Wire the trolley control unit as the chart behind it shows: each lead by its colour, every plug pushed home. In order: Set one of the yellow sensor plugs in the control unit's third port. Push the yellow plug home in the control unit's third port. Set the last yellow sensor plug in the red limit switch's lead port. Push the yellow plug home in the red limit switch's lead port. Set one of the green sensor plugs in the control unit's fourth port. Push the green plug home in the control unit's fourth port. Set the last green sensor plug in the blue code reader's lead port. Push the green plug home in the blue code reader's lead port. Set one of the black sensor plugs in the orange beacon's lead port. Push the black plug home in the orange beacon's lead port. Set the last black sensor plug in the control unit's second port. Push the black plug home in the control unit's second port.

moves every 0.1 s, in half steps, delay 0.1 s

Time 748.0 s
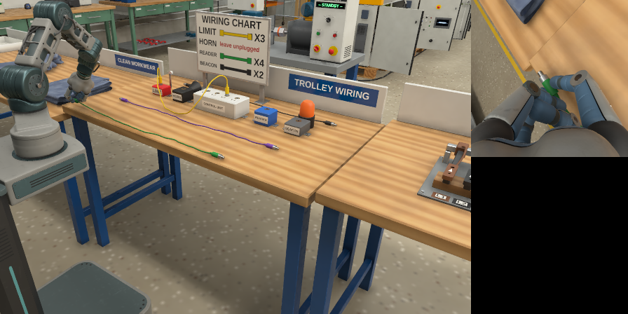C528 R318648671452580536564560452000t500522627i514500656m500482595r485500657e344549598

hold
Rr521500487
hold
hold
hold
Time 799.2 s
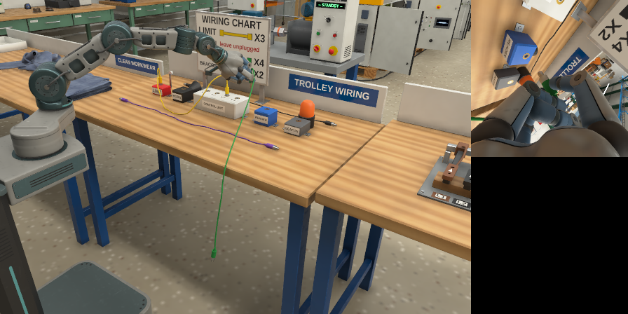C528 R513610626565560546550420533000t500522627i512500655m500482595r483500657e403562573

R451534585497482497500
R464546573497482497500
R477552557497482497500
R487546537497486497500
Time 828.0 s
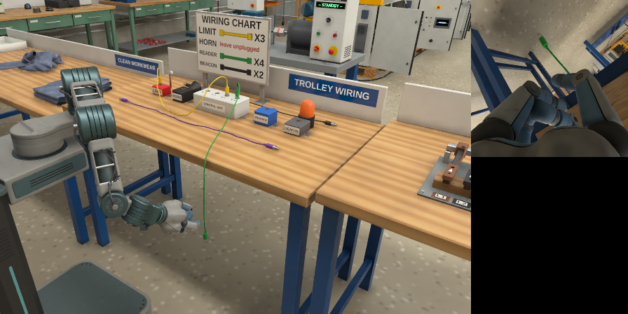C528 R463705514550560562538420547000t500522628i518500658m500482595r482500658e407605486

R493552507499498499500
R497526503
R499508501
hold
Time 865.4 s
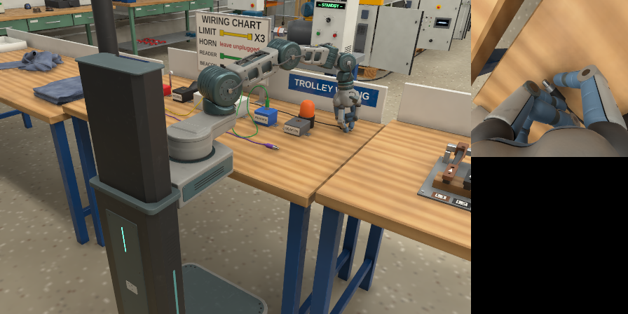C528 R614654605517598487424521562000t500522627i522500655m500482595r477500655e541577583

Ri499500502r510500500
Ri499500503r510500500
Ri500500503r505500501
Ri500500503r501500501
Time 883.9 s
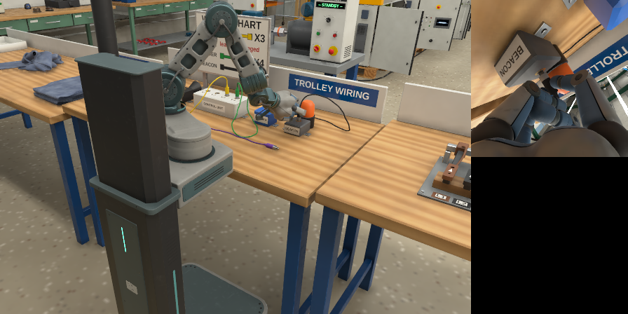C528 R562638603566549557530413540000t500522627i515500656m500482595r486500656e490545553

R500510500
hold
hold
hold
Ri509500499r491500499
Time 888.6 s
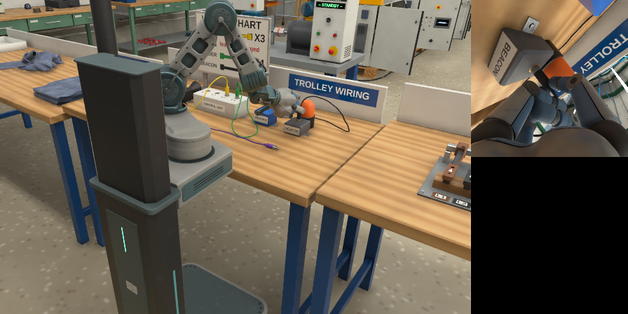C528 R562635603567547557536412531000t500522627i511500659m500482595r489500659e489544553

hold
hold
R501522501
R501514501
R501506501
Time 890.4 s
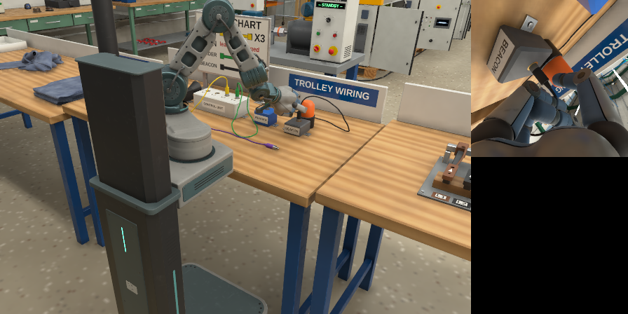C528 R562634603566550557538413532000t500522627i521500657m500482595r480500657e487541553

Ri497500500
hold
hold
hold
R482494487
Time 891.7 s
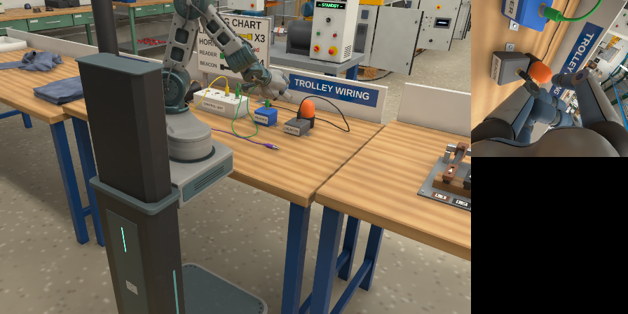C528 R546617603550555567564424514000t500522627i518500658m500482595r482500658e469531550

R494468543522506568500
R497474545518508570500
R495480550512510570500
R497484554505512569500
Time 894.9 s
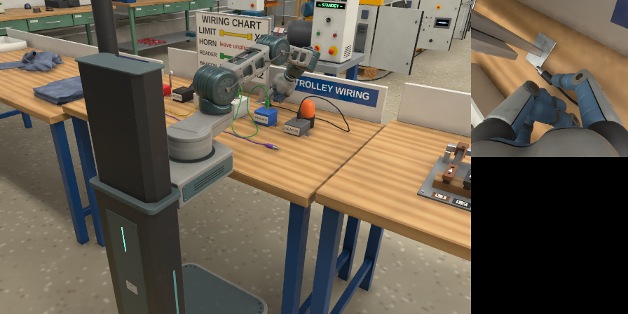C528 R543649673463580547549560437000t500522627i518500658m500482595r482500658e532575591

R491524510
R496520504
R497512503
hold
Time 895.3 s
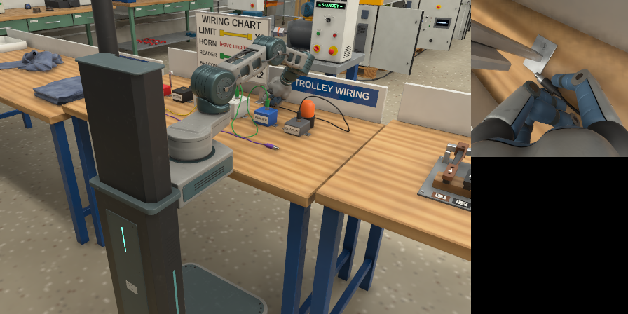C528 R540654676464580548548560436000t500522627i518500658m500482595r482500658e530577594

R500504500i501500500
hold
Ri502500500
R500504500i489500498r512500497
Ri479500489r521500489
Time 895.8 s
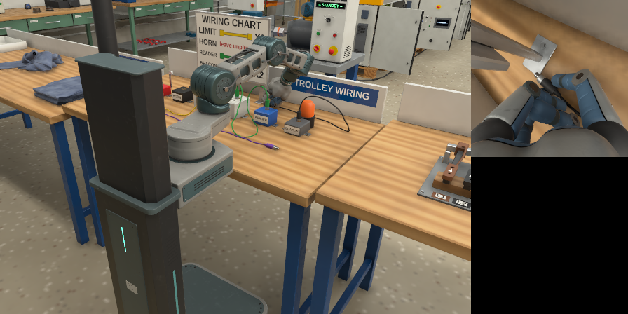C528 R540654676464580548548560436000t500522627i518500657m500482595r482500657e530577594

Ri481500489r519500489
Ri483501489r517500489
Ri483501490
Ri484501491
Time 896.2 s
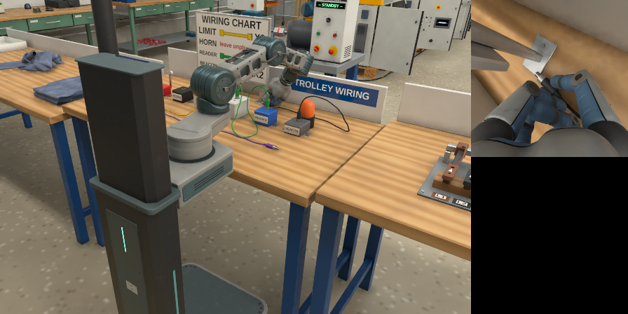C528 R540654676464580548548560436000t500522627i515500656m500482595r485500656e530577594

Ri484501491r516500491
Ri484501491
Ri484501491
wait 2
R500496500
R500488500
R500478500
R501474499
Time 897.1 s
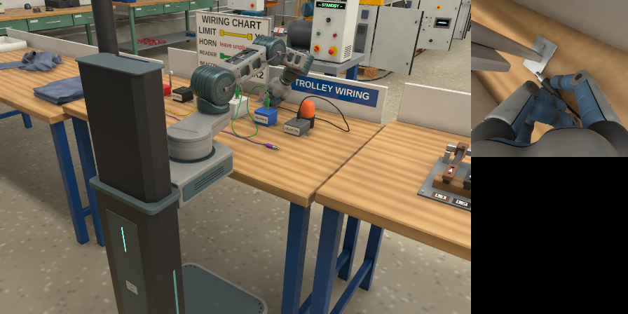C528 R540653676464580548548560436000t500522627i515500656m500482595r485500656e529576594

R501476499
R500482500
R500490500
hold
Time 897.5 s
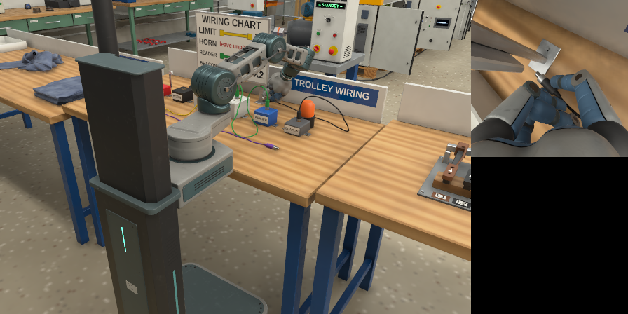C528 R540648676464580548548560436000t500522627i515500656m500482595r485500656e529574593

hold
hold
R492478490
R484452482e473458489
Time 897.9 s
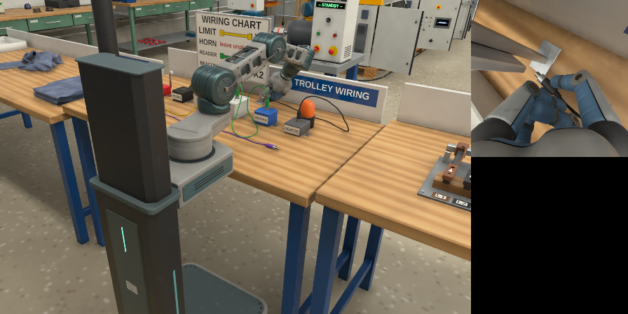C528 R540648676464580548548560436000t500522627i515500656m500482595r485500656e529574593

R470420470
R457402461
R450390454
R440388453500498500500
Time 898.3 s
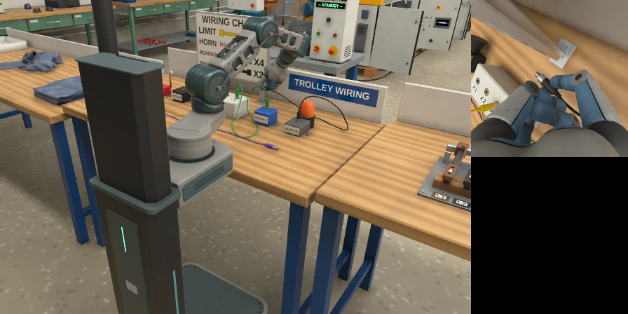C528 R533630669464580549547560436000t500522627i515500656m500482595r485500656e521560588

R431392457505492494500
R427398458512486487500
R432416465524474473500
R439436472532464462500
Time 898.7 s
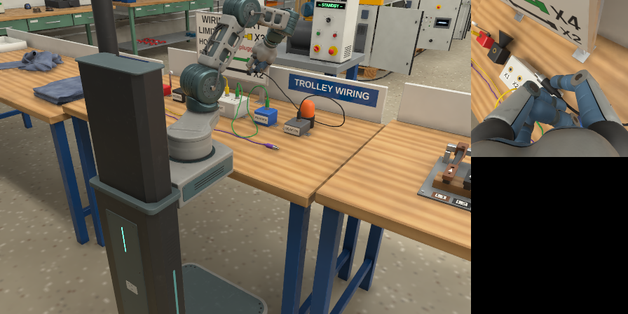C528 R519608660467579552556561444000t500522627i515500656m500482595r485500656e505542578

R445450480534460453500
R450458484531460447500
R451466488528462445500
R453472490527464443500
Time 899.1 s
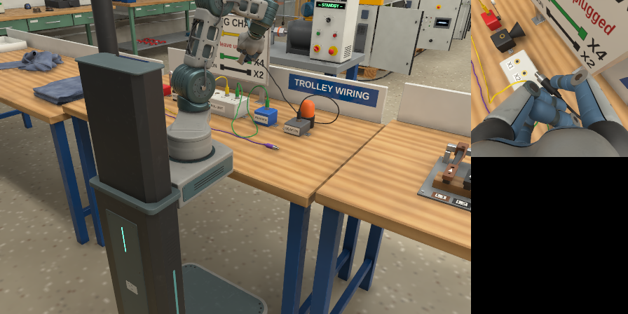C528 R508598656478574563587545478000t500522627i515500656m500482595r485500656e484532568

R453478492524464441500e405488465
R454484494518466438500
R455490497515468436500
R460494499512470436500
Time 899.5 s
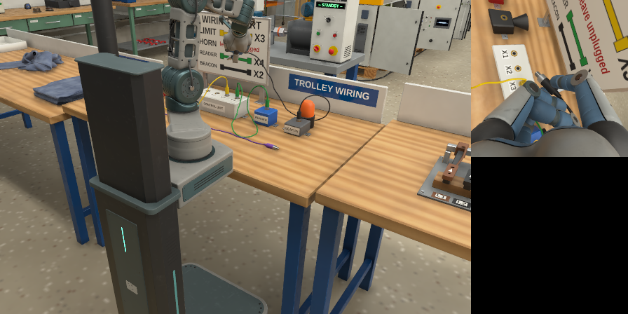C528 R498593655492569572600504507000t500522627i515500656m500482595r485500656e464529560

R462500501508472434500
R462506503505474432500
R462510506501474431500
R465514506498474431500
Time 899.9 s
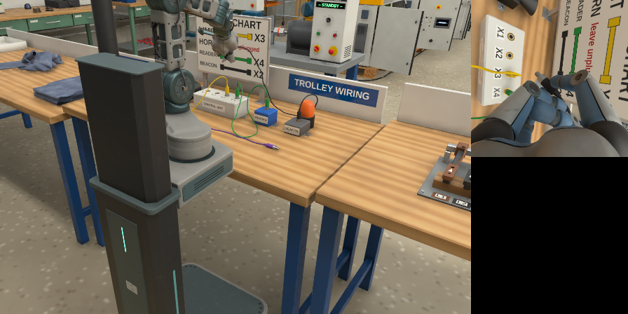C528 R491594656509564576586456526000t500522627i515500656m500482595r485500656e449528551

R466520507494476432500
R467530510490480434500
R461558519490486448500
R456588528493490466500
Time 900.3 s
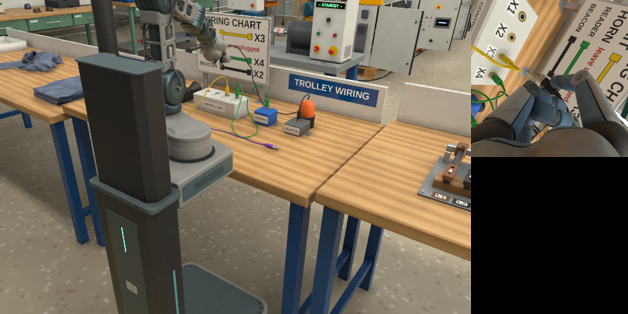C528 R484599658527559576551424541000t500522627i515500656m500482595r485500656e442528548

R468604533495496485500
R485602532
R497578527500500500500
R502552518
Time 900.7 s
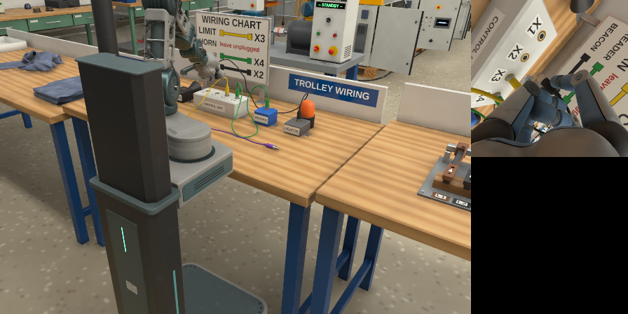C528 R479619664531558575541421545000t500522627i515500656m500482595r485500656e444531563

R503526508
R503510503
hold
hold
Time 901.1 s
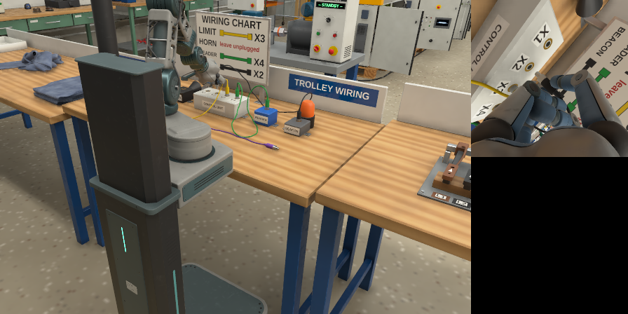C528 R479624666531558576541420544000t500522627i515500656m500482595r485500656e445533570

hold
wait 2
R503508500500490500500
R503516500500482500500
R506520500500482500500
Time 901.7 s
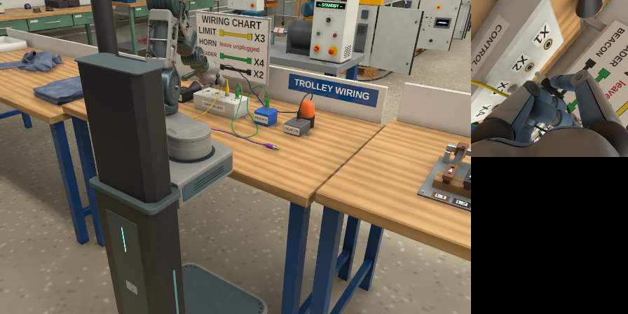C528 R479625666529558576540420545000t500522627i515500656m500482595r485500656e447533570

R504520498500486500500
R501518499
R503514500
R501510501
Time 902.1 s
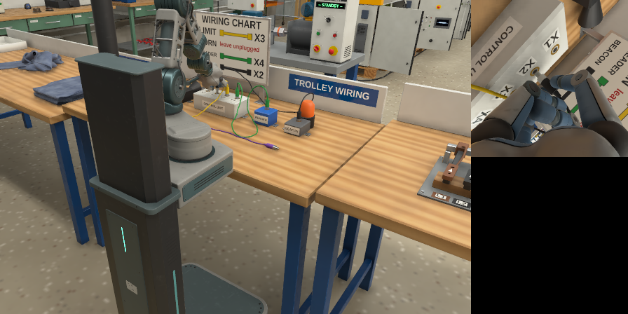C528 R479628666522558579535420549000t500522627i515500656m500482595r485500656e452534572

R501508501
hold
hold
hold
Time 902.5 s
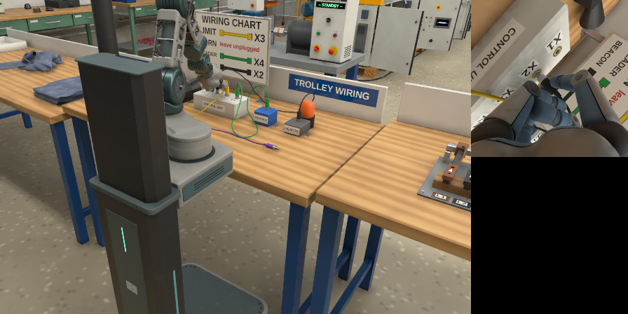C528 R480630666522558579535420549000t500522627i515500656m500482595r485500656e452534574

R500506500
R500510500
R500512500
R500514500
R500514500499498501500
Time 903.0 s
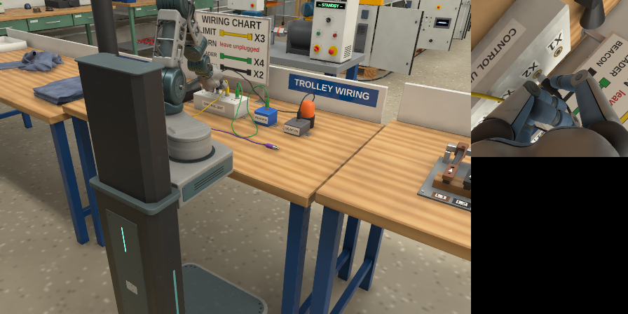C528 R480630666522557579535420549000t500522627i515500656m500482595r485500656e453534574

R500514500
hold
R497512500
hold
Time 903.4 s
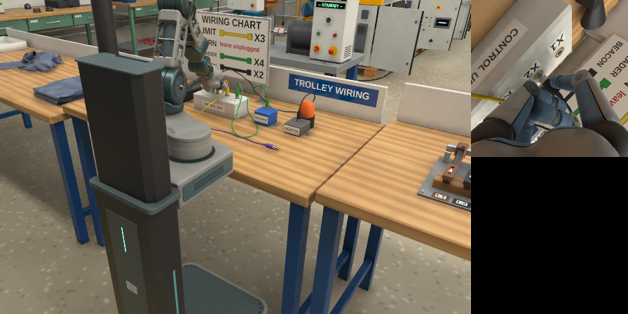C528 R480631666521557579535420549000t500522627i515500656m500482595r487500655e453535575

hold
Ri504500499r496500499
Ri509500499r491500499
Ri509500499
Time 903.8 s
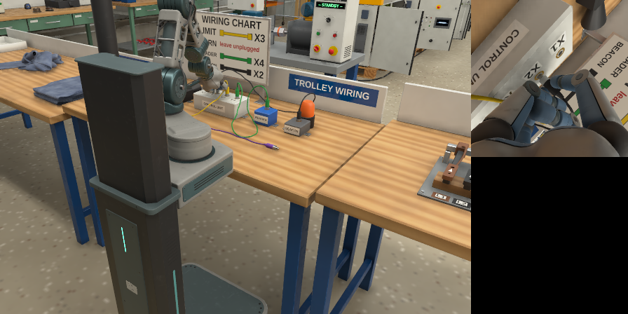C528 R480632666521558579535420549000t500522627i516500655m500482595r487500654e453535575

Ri510500501r488500502
Ri503500501r484500504
Ri500500501r481500505
Ri498500501r478500507
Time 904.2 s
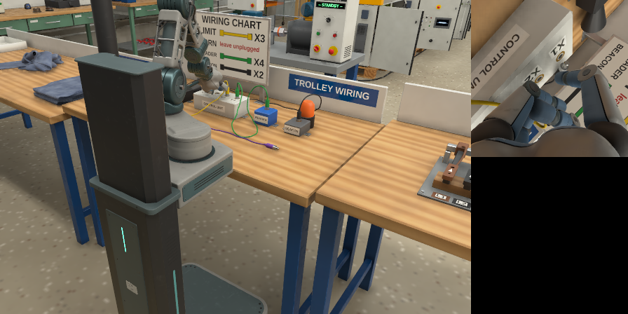C528 R479632666521558579535420549000t500522627i525500656m500482595r480500653e453535576

Rr480500506
R511502497r483500506
Ri499500500r486500505
Rr489500505
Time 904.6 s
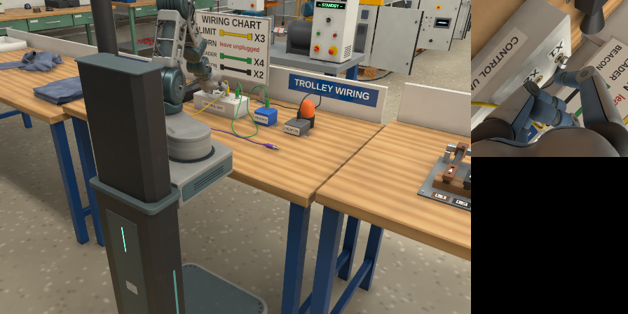C528 R478632666521558579535420549000t500522627i523500657m500482595r474500657e453535576

Rr493500504
R514502499r495500502
R514496499501498496500r497500500
R514488499504492487500r496500498
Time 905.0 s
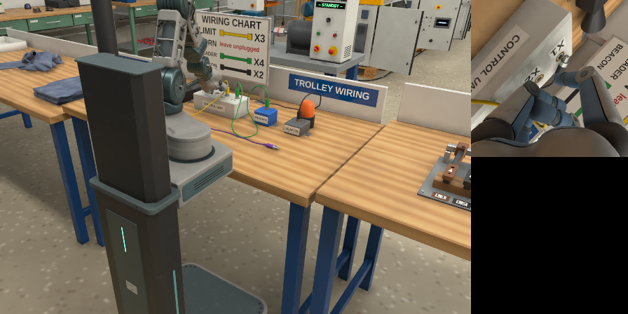C528 R478632666521558579535420550000t500522627i523500656m500482595r477500657e453535575

R516478501506488478500r494500498
R518470500506486476500r491500499
R516472501506488478500r491500502
R511480499505492486500r495500505
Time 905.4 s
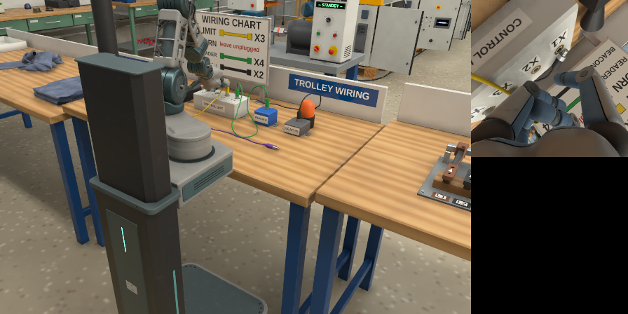C528 R480628666522552582519415549000t500522627i523500656m500482595r479500652e453534574

Rr501500504
R507494501500498497500i500500501r500500504
R504496501r498500503
Ri499500501r497500502
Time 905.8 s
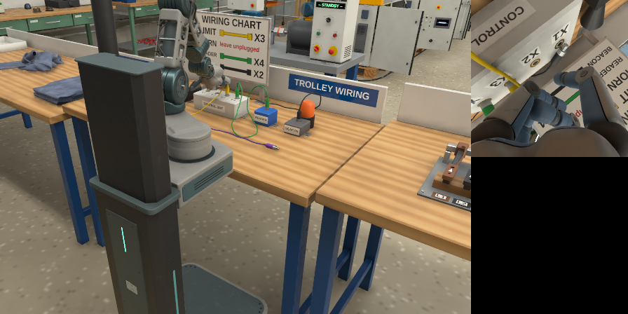C528 R481626665523550583514414548000t500522627i523500657m500482595r481500656e454533573

hold
Ri490500500r510500500
hold
Ri490500500r510500500
Ri493500500r504500501
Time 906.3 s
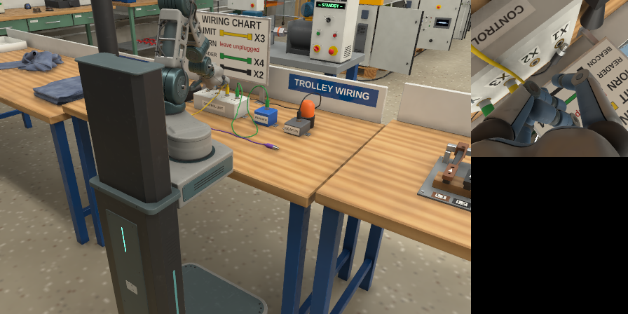C528 R482626666523550583514414548000t500522627i516500658m500482595r487500657e454533573

hold
hold
hold
hold
hold
